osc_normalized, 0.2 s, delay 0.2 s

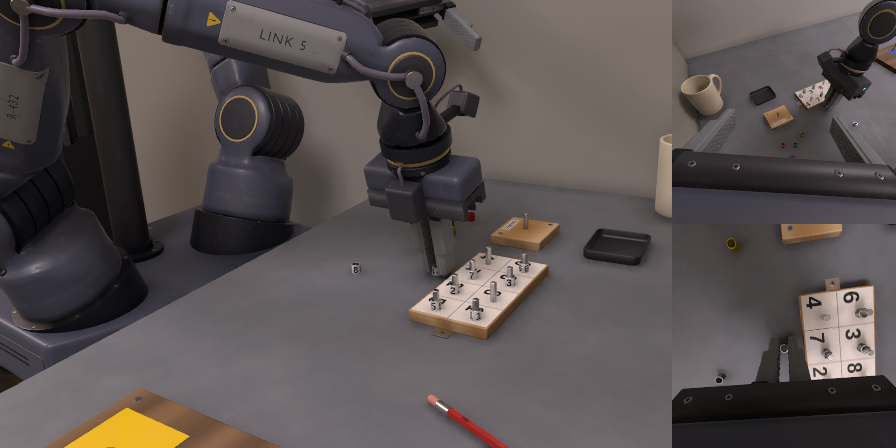R 481 48 19, -1 26 -97, 100 4 0, 9. L 358 240 215, 81 -34 -47, -43 -90 -10, 110. Camera 858 -542 318, -62 71 -34, 76 64 -6

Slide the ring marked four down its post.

[0.060, 0.046, 0.137, 0.000, 0.000, -0.156, 0.89, 0.000, 0.000, 0.000, 0.000, 0.000, 0.000, -1.00]
